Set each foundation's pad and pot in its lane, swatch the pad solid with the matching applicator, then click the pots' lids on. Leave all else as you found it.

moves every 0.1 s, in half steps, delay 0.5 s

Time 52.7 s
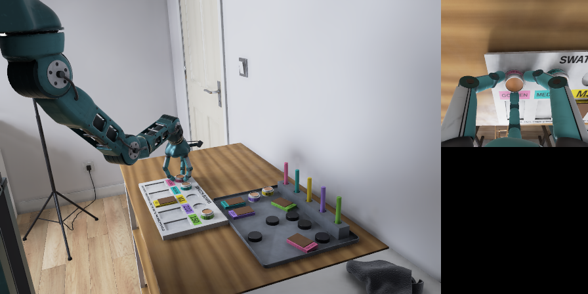C518 R454641594500600500483500402041t500471652i524514652m474515653e423585516

R570494420499476502500i503502500
R570498420498476499500
R572498421498478499500
R572498421500478500500
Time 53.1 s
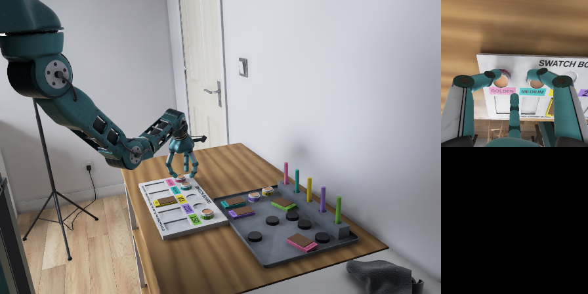C518 R462635584501600500493500400062t500460653i534519652m466520653e427588510

R571498418499478502500
R571500418497476501500
R572498421498476499500
R570500420500478500500
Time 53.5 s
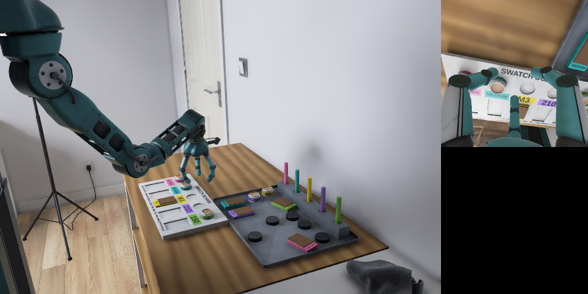C518 R477634567501600500510500400067t500458653i536521652m464521653e434590502

R570500420500478500500
R569502422500478500500
R564504428498480499500
R556510436498482499500
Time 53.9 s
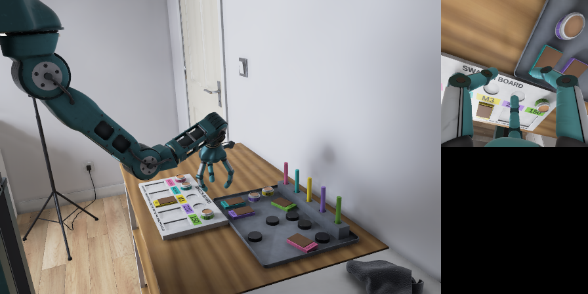C518 R492634550500600500527500404068t500458653i536521652m464521653e444588496

R542514451498486499500
R529516467500490500500
R515514483
R507508494
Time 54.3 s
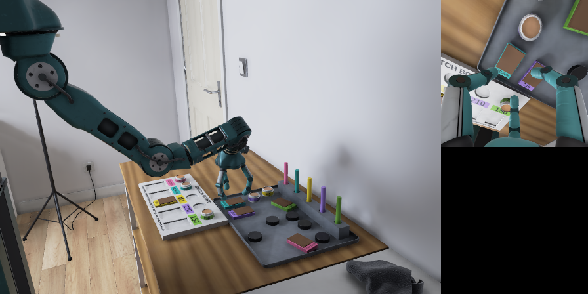C518 R505634535500600501540501408068t500458653i536521652m464521653e452584491

hold
R500502500
hold
hold
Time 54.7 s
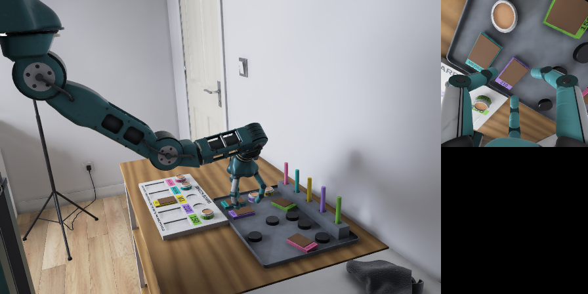C518 R513637526500600500548500412068t500458653i537521652m464521653e459578487

R500506500500496500500
R499514502500492500500
R501524503500492500500
R502530501500492500500
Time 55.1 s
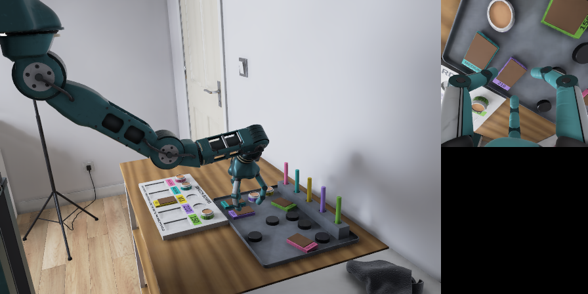C518 R514638526500600500548500412068t500458653i537521652m464521653e460577487

R500530500
R500524500
R502514501498500499500
R500506500
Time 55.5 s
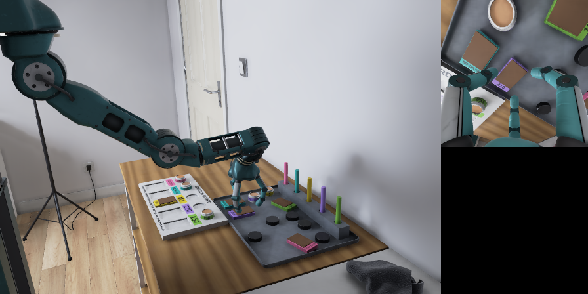C518 R514640526500600500551500414068t500458653i537521652m464521653e461577487

R500502500500500500500
hold
hold
hold
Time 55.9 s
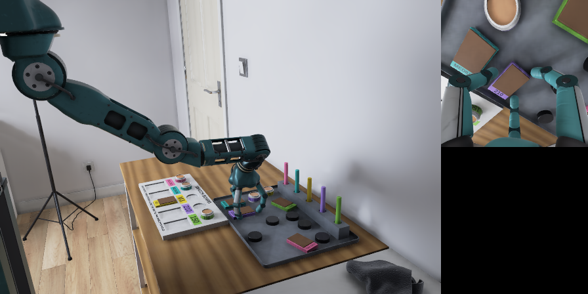C518 R514646526500600500554500416068t500458653i537521652m464521653e463573488

Rt500503500i498499500m503498500
Rt500505500i496498500m505497500
Rt500505500
Rt500505500i496498500m505497500
